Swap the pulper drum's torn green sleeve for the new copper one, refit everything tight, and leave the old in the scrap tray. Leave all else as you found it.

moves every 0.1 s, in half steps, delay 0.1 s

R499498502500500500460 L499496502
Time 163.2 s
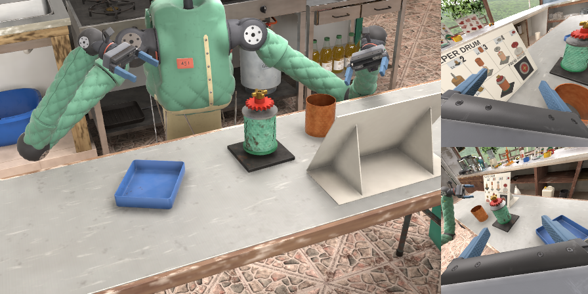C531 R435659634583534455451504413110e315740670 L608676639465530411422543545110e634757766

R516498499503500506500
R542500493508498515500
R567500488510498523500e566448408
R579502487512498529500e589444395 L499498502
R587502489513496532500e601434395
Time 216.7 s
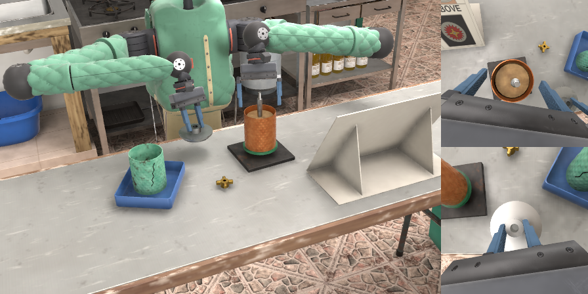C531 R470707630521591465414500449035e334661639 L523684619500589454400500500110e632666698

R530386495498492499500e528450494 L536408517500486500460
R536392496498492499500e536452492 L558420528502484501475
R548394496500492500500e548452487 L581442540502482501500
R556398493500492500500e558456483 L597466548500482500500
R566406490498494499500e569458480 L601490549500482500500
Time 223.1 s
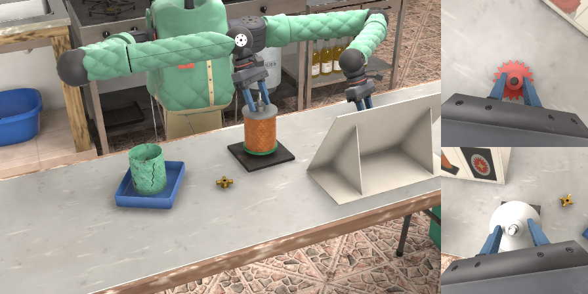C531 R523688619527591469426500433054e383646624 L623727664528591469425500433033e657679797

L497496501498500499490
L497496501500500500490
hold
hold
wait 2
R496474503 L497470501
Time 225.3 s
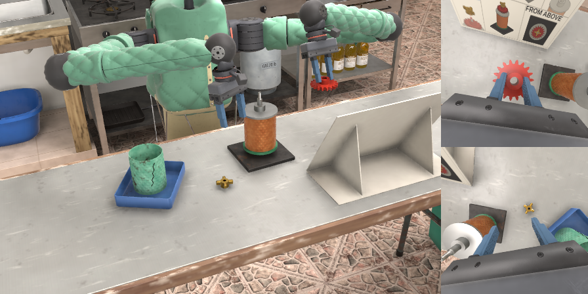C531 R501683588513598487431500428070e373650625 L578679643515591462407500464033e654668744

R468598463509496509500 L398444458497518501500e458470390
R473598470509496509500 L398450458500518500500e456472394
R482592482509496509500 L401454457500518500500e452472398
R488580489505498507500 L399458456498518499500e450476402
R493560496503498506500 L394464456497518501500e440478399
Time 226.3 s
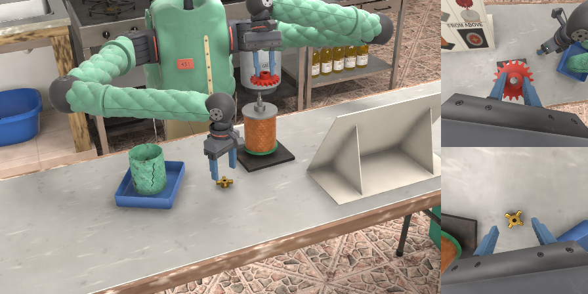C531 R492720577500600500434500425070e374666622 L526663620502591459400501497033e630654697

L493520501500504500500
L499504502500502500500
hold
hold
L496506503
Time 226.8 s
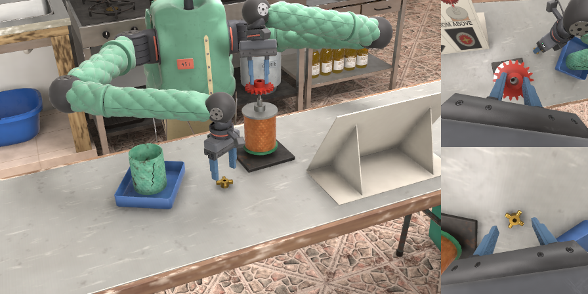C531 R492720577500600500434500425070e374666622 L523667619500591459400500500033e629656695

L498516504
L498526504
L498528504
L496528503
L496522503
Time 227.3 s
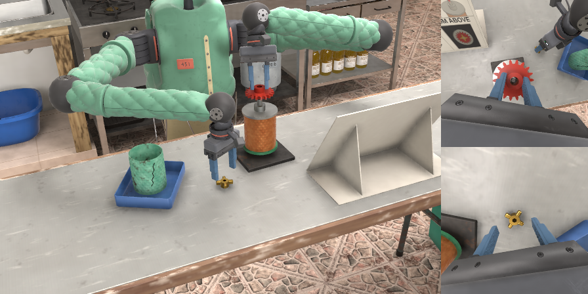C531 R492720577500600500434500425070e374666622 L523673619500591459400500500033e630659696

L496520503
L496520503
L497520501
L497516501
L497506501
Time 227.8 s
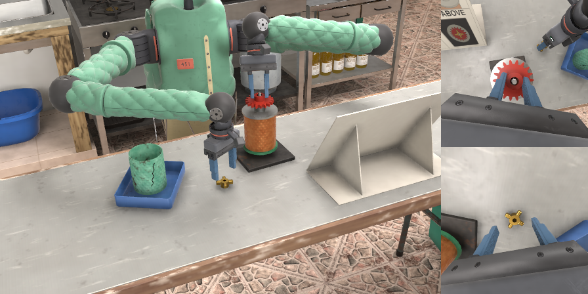C531 R492720577500600500434500425070e374666622 L523680619500591459400500500033e631663696

L496500503
hold
hold
R499514502500500500478 L497498501500500500519
R500532500
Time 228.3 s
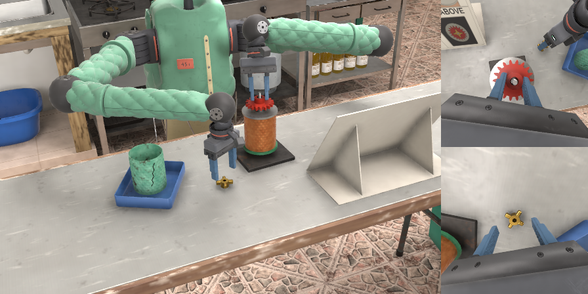C531 R492720577500600500434500425070e374666622 L523681619500591458400500500033e631663696

R500538500
R498532499
R497526501
R496522503
R498512504
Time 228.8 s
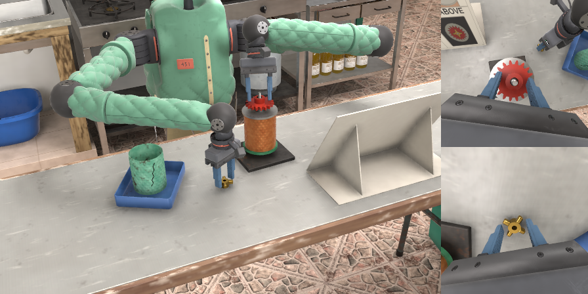C531 R492729576500600500434500425048e374671621 L523681619500591458400500500052e631663696

hold
hold
R499496502500500500460
R497496501500500500460
R497496501500500500460
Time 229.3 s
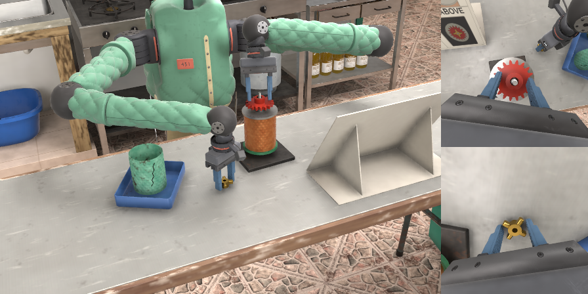C531 R493730577500600500434500425048e374672621 L523681619500591458400500500052e631663696

R497498501500500500490
R499498502500500500490
R499498502500500500490
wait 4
R499472502500498500500 L498476504
R499444502500492500500 L499454502
R500410504499482497500e511460501 L503442504500498500500
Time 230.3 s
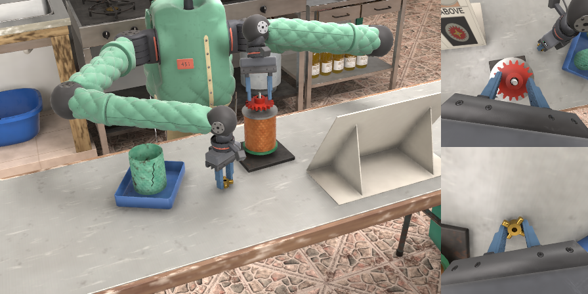C531 R493729577500600500434500425033e374671621 L523680619500591458400500500052e631663696

R502394510500472500500e512456502 L513444505500494500500
R507384517500466500500e520456501 L542450511500490500500
R515388524500464500500e524458501 L573458516500486500500
R519392533500464500500 L594472520500482500500
R524394540500464500500 L601478519500482500500e541508564
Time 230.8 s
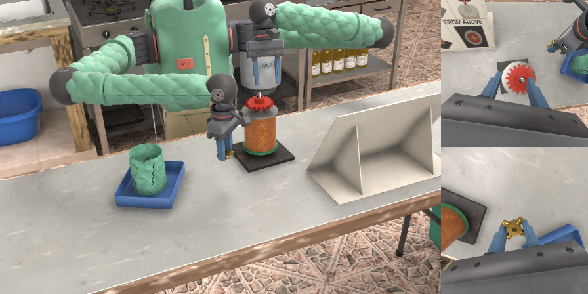C531 R494704580500600500454500411033e376658622 L531668621503591458400500493052e634658701

R529400547500464500500 L601484519501482498500e540508566
R533402553500462500500 L604486521501480498500e537510567
R537414562500464500500 L600488521500480500500e534514565
R543416570500464500500 L604488521500480500500
R548428577500464500500 L604492521501480498500
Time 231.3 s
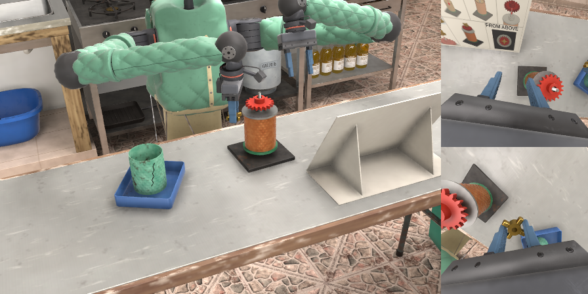C531 R503679592500600500486500401033e382646624 L558664625509591460403500477052e644659720

R552436582500462500500e553454507 L604494521501482498500
R554454587500464500500e553444512 L601494519500482500500
R556468588500466500500e554460508 L592494519500482500500
R546496576503470499500e548496498 L570494517501486498500
R534522556503474499500 L551496511501490498500
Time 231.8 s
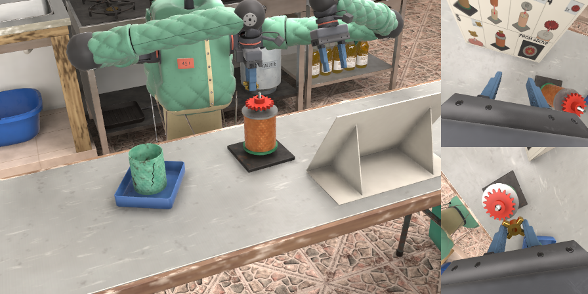C531 R517665613500600499518499402033e394634626 L585663630516591462408499461052e652663737

R516534529501482498500 L525496504
R506532514500490500500
R497516505500496500500
R498502504
L498496504
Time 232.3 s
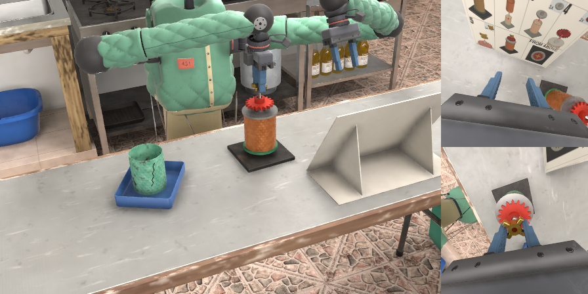C531 R523672620500600500532500405033e398637625 L592663630518591463410500457052e653664741

hold
R497498501
R497502501
R497506501
R497510501
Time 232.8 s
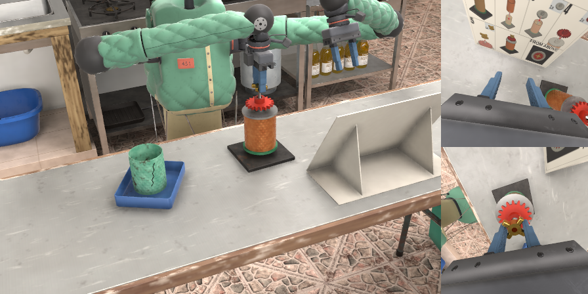C531 R523672620500600500532500405033e398637625 L593663631518591463410500457052e653664741

R497512501
R496512503
R496512503
hold
hold
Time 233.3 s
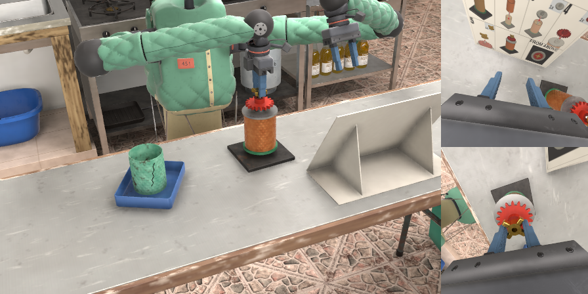C531 R523676620500600500532500405033e398639624 L593663631518591463410500457052e653664741

R497500501500546500500
R497500501500594500500
R497500501500616500500e503470511
R497500501500616500500
R497500501500618500500
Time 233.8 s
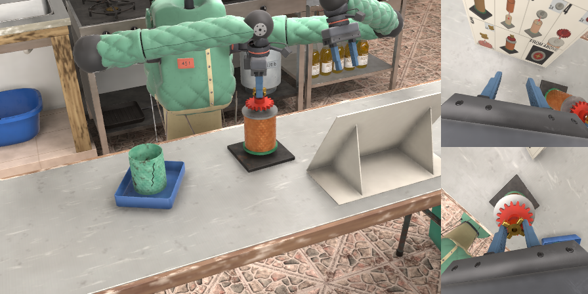C531 R523676620500600500481500402033e397635626 L593663631518591463410500457052e653664741

R497500501500610500528
R497500501500570500500
hold
R496496503500504500500
R498496504
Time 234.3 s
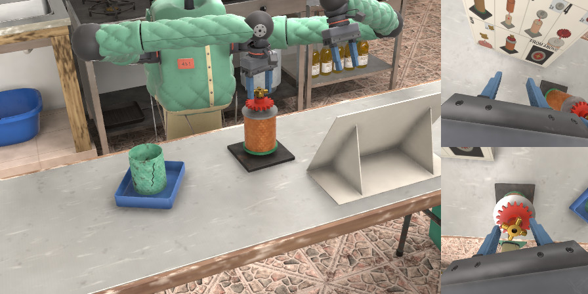C531 R523677620500600500420500440061e396629628 L593663631518591463410500457052e653664741

R504494509
R509490514
R500492522500494500500
R487496529500490500500
R484496544500484500500e494502499
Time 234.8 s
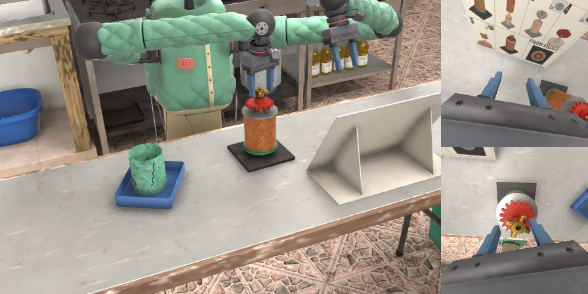C531 R524676622500600500421500439061e397628628 L593663631518591463410500457052e653664741

R495496554500480500500e507500499
R517496554500476500500e529504497
R534498543500476500500e546510495
R543498521500478500500e553514494
R545498501501478498500e554518492
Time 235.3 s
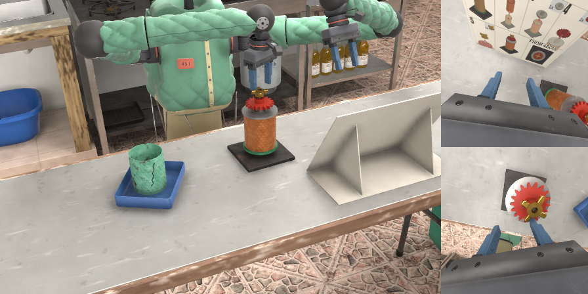C531 R526676633500600500433500426062e400627629 L593663631518591463410500457052e653664741

R538498479501478498500
R527498467500478500500
R510498455500476500500
R491498452500476500500
R468498458499478497500
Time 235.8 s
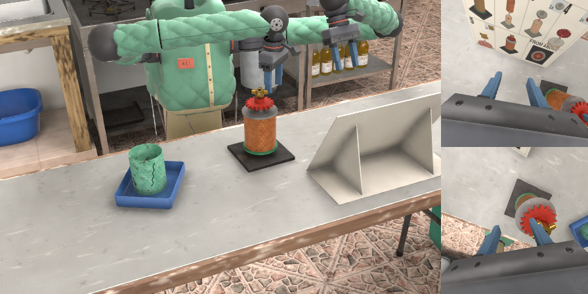C531 R534676628500600500449500414061e408630627 L593663631518591463410500457052e653664741

R450498471498478499500
R439498488498478499500
R437498508500476500500
R444496525500478500500
R454496541500478500500
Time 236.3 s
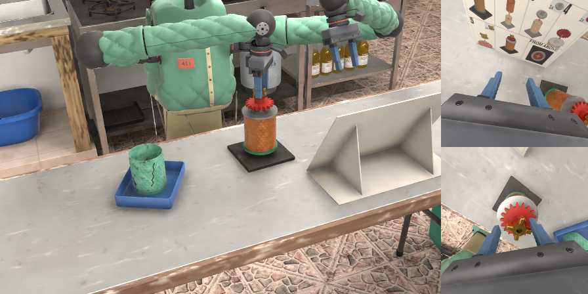C531 R523676622500600500468500405061e397634626 L593663631518591463410500457052e653664741

R472498553500478500500
R491498556500476500500
R514498550502476501500e529502497
R531498539502478501500
R542498520500478500500
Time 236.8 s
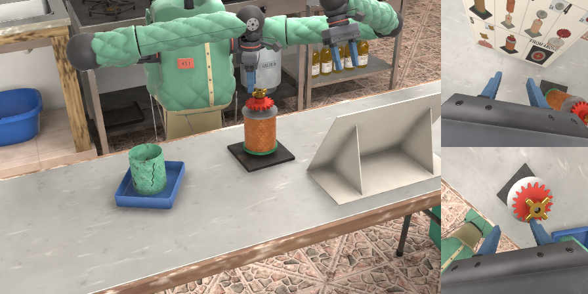C531 R518676634500600500488500401062e393634626 L593663631518591463410500457052e653664742

R545498501500478500500
R540498480500476500500
R529498466500478500500
R510498451501478498500
R489496447499478497500
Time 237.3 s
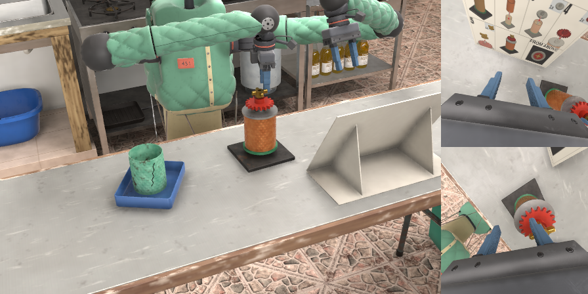C531 R529677632499600500508500400061e403636625 L593663631518591463410500457052e653664741

R466498453498476499500
R451498465498476499500
R440498480500478500500
R438496497500478500500
R442496517500478500500
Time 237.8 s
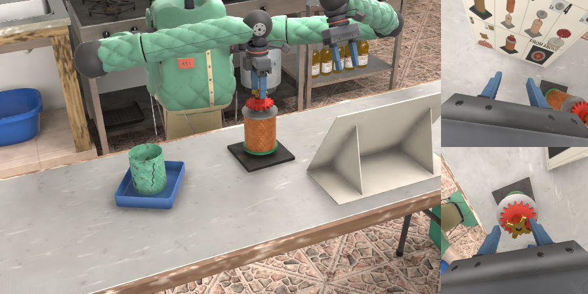C531 R521677622500600500528500404061e395641624 L593663631518591463410500457052e653664741

R453498534500478500500
R472498549499478502500e488504501
R493498553499478502500e507500499
R515496549500476500500
R529498535502476501500
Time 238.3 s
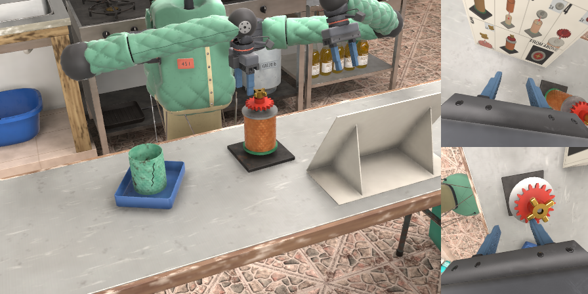C531 R512677630500600499547499412062e387641624 L593663631518591463410500457052e653664742

R541498521502476501500
R546498504500478500500
R542498481501478498500
R531498462501478498500
R512498447500478500500
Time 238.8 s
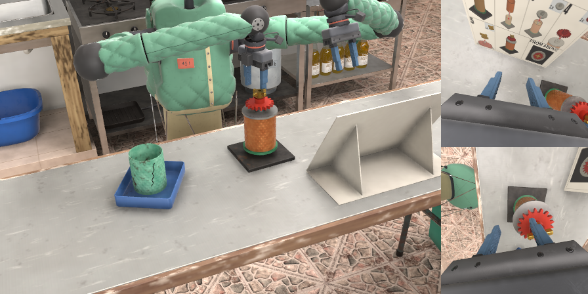C531 R522677633500600500564500423061e398642623 L593663631518591463410500457052e653664741

R491498443498478499500
R471498447498476499500
R458498455498476499500
R447498472500478500500
R440498489500478500500e454514501
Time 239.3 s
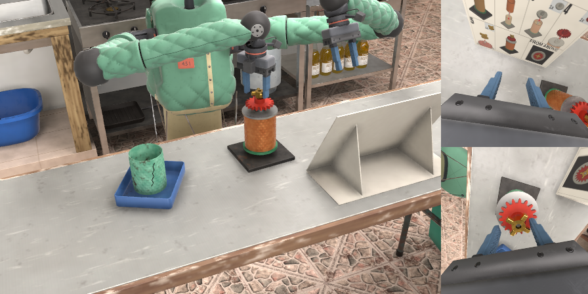C531 R520677621500600500577500436061e395646622 L593663631518591463410500457052e653664741

R443496513500478500500
R454496532498478499500
R476496546500478500500
R495496549500478500500
R514498546500476500500
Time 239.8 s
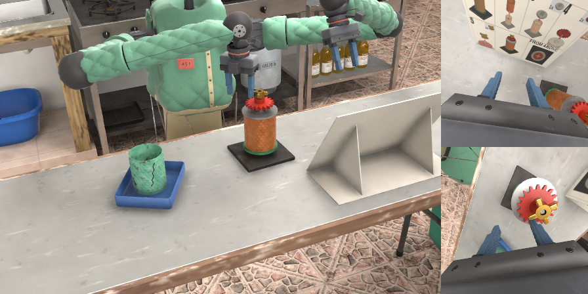C531 R508677623501600500589499455062e384648623 L593663631518591463410500457052e653664741

R528498537500476500500
R541498521502476501500e553502494
R550498504502478501500e555482499
R545498479500478500500e546472504
R536498462498478499500e538486502
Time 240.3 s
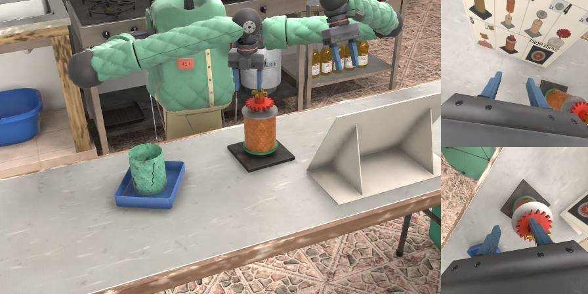C531 R516677630500600500596500474061e392646622 L593663631518591463410500457052e653664741

R517496455499480497500e522506498
R503498461501482498500
R503498477500476500500
R511500492498468499500
R513500500498476499500
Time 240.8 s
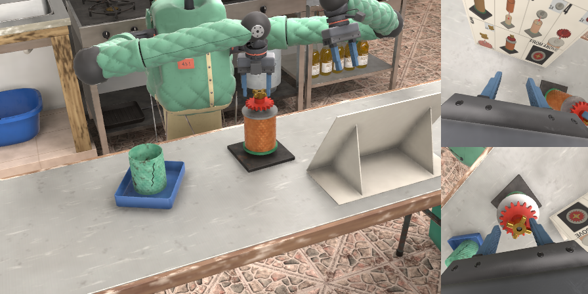C531 R521678620500600501600500493061e397645623 L593663631518591463410500457052e653664741

hold
hold
hold
hold
hold
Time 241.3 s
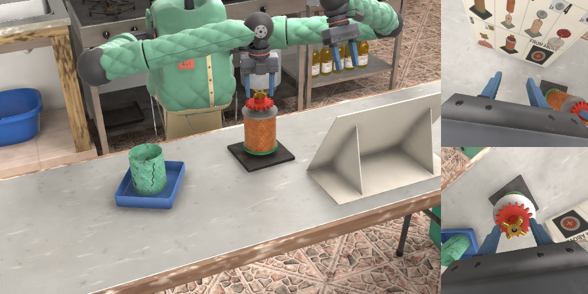C531 R523678620500600500600500504061e398646622 L593663631518591463410500457052e653664741

R496496503500500500460
R496496503500500500460
R497496501500500500460
R497498501500500500460
R497498501500500500490
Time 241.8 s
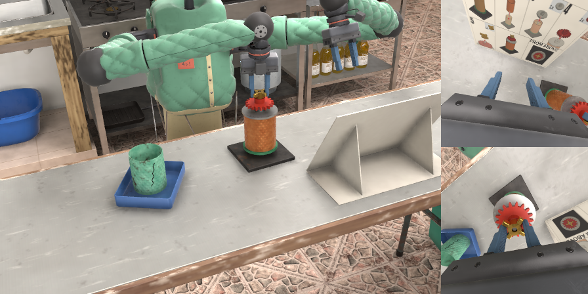C531 R523678620500600500600500504034e398646622 L593663631518591463410500457052e653664741

R497498501500500500490
R497498501500524500490
R497498501500568500500
R497498501500602500500e503476506
R497498501500614500500
R497498501500616500500
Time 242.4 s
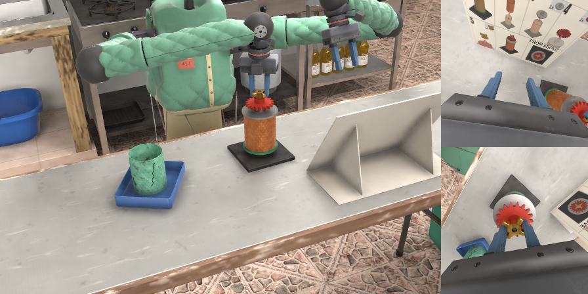C531 R523678620500600500597500474033e398643623 L593663631518591463410500457052e653664741

R497498501500614500500
R496498503500614500500e503468511
R496498503500616500500
R496498503500616500500
R497498501500614500500
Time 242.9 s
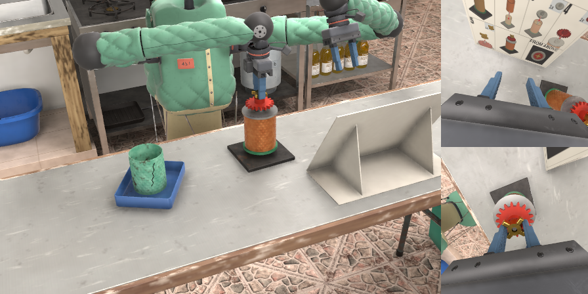C531 R523678620500600500517500401033e396634626 L593663631518591463410500457052e653664741

R497498501500592500500e509474509
R497498501500550500500
R497498501500520500500
hold
R497498501500508500500
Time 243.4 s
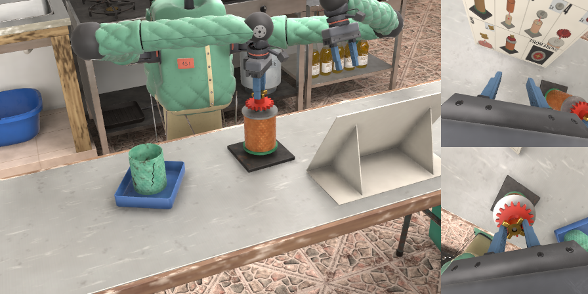C531 R523678620500600500461500408033e396628628 L593663631518591463410500457052e653664741

R497498501500504500522
R497498501500502500500
R497498501500500500500
hold
R498484504
R498464504
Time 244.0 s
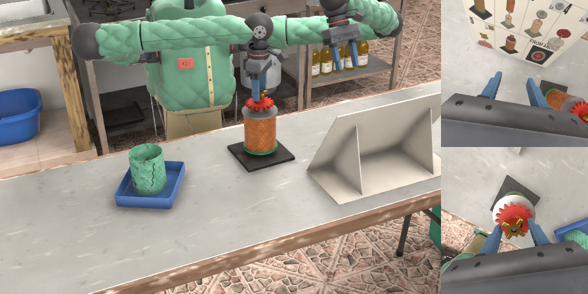C531 R523678620500600500461500408055e396628628 L593663631518591463410500457052e653664741

R496444503498500499500
R493436501496502498500
R478438491490506493500
R453444478484508487500
R428454465479512484500e415488516
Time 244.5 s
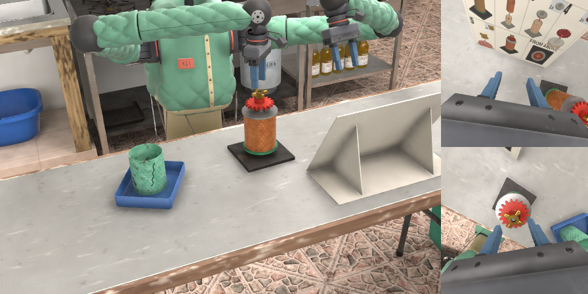C531 R521666619502600497459498409055e394623631 L593663631518591463410500457052e653664741

R413466459475512483500e400494518
R408476456474514480500e393506519
R411482458476512481500
R423488462479510484500
R439492470483508489500
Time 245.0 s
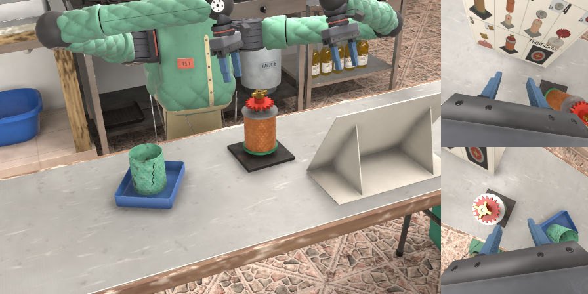C531 R500658609516596475448487416055e367621637 L592663631518591463410500457052e653664741

R461496484490506493500
R480496494
hold
hold
R497498501
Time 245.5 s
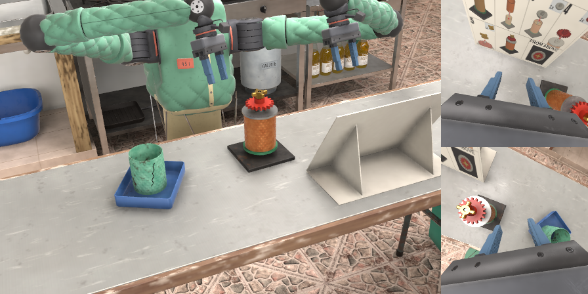C531 R492657605521592467443484419055e356624640 L593663631518591463410500457052e653664742

hold
hold
R497498501
hold
hold
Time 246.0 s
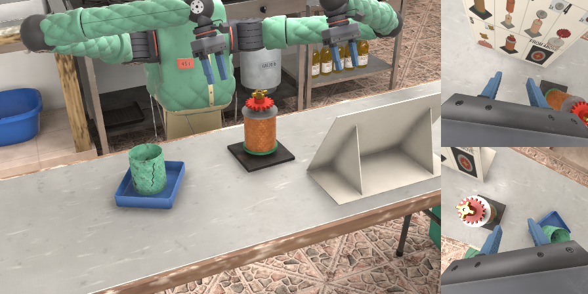C531 R491657604520592467443483419055e356624640 L593663631518591463410500457052e653664741

hold
hold
hold
hold
hold
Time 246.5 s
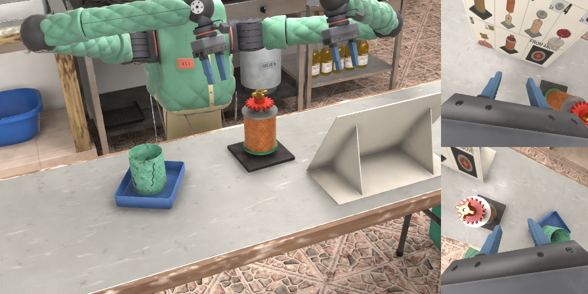C531 R492658604520592467443483419055e356624640 L593663631518591463410500457052e653664742

done
